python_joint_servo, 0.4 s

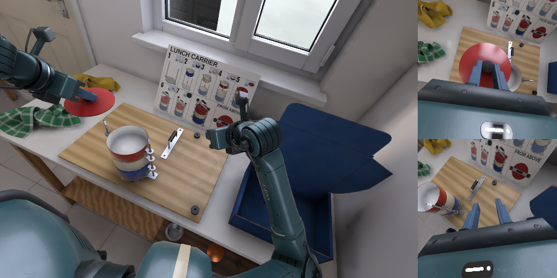R joints 31 47 -6 128 -115 91 11, 464 -236 983, 60 37 -70, 52 -86 -1, 36. L joints 125 46 -105 128 -103 69 73, 456 121 1036, 63 -15 -77, -23 -97 0, 24. Torso joints 315. Base. Camera 74 -215 1387, 67 -1 -74, 15 -98 14
right.servo_j([0.545, 0.821, -0.103, 2.237, -2.015, 1.596, 0.190])
right.gripper.move(0.036)
left.servo_j([2.178, 0.808, -1.836, 2.228, -1.795, 1.203, 1.271])
left.gripper.move(0.024)
torso.move(0.315)
base.move(0.000, 0.000, 0.000)

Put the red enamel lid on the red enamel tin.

right.servo_j([0.546, 0.820, -0.104, 2.237, -2.015, 1.596, 0.189])
left.servo_j([2.156, 0.505, -1.803, 2.185, -1.831, 1.243, 1.541])
left.gripper.move(0.000)
